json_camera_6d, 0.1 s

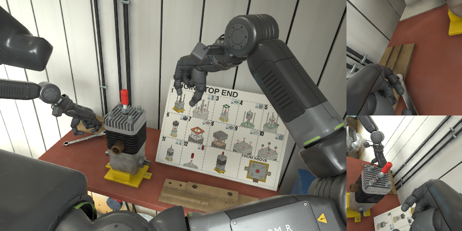R 32 -47 621, -16 76 63, -60 -58 56, 20, tips 16 22 124, 15 71 125, 6 43 74, -10 40 66, -22 39 59. L -336 74 1012, -4 85 53, -91 19 -37, 13, tips 17 -27 107, 18 -67 108, 6 -43 74, -10 -40 66, -22 -40 59. Base. Camera 633, 5 -85 -52
{"right": {"position": [0.032, -0.047, 0.621], "rotation": [-0.787, 0.288, -0.545, -0.596, -0.579, 0.556], "gripper": 0.020, "thumb": [0.016, 0.022, 0.124], "index": [0.015, 0.071, 0.125], "middle": [0.006, 0.043, 0.074], "ring": [-0.010, 0.040, 0.066], "little": [-0.022, 0.039, 0.059]}, "left": {"position": [-0.336, 0.074, 1.012], "rotation": [0.413, 0.493, -0.766, -0.910, 0.190, -0.368], "gripper": 0.013, "thumb": [0.017, -0.027, 0.107], "index": [0.018, -0.067, 0.108], "middle": [0.006, -0.043, 0.074], "ring": [-0.010, -0.040, 0.066], "little": [-0.022, -0.040, 0.059]}, "base": [0.000, 0.000, 0.000]}

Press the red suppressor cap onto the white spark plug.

{"right": {"position": [0.032, -0.048, 0.620], "rotation": [-0.788, 0.288, -0.545, -0.596, -0.580, 0.555], "gripper": 0.020, "thumb": [0.016, 0.022, 0.124], "index": [0.015, 0.071, 0.125], "middle": [0.006, 0.043, 0.075], "ring": [-0.010, 0.040, 0.066], "little": [-0.021, 0.039, 0.059]}, "left": {"position": [-0.336, 0.074, 1.012], "rotation": [0.564, 0.447, -0.694, -0.825, 0.274, -0.494], "gripper": 0.013, "thumb": [0.017, -0.027, 0.107], "index": [0.017, -0.067, 0.108], "middle": [0.006, -0.044, 0.074], "ring": [-0.010, -0.040, 0.065], "little": [-0.022, -0.040, 0.059]}, "base": [0.000, 0.000, 0.001]}
